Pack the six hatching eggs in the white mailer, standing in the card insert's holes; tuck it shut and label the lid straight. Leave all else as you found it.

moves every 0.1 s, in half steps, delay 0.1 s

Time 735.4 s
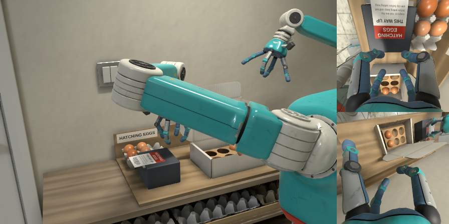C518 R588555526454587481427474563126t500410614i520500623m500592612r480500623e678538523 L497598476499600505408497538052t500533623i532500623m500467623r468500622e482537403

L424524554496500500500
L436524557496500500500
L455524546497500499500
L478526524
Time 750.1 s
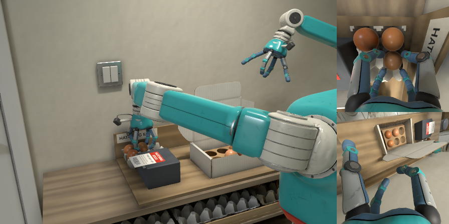C518 R588555526454587481427474563126t500410614i520500623m500592612r480500623e678538523 L472615502498600504408496539050t500532623i532500623m500468623r468500623e494554431

Lt500493497i487500496m500512496r512500496
Lt500490496i484500494m500516494r515500494
Lm500515495
Lm500511496
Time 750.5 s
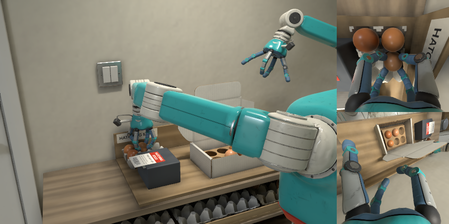C518 R588555526454587481427474563126t500410614i520500623m500592612r480500623e678538523 L472616502498600503408496539034t500525622i524500622m500478621r477500621e494554431

hold
L500498500
L502492499m500510496
L503482496
L501464497
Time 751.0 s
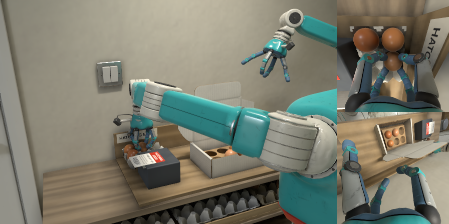C518 R588555526454587481427474563126t500410614i520500623m500592612r480500623e678538523 L472615502498600503408496539033t500525622i524500622m500478621r477500622e494553431

L503446496
L515430486
L528422471
L541422456503500501500
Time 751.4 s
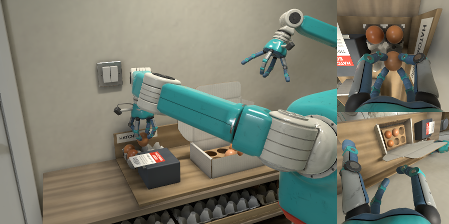C518 R588555526454587481427474563126t500410614i520500623m500592612r480500623e678538523 L474603500497600504408496539033t500525622i524500622m500478621r477500622e493548429

L554430446e475438432
L563438441503500501500e480444434
L568442443503500501500
L577454448502500499500
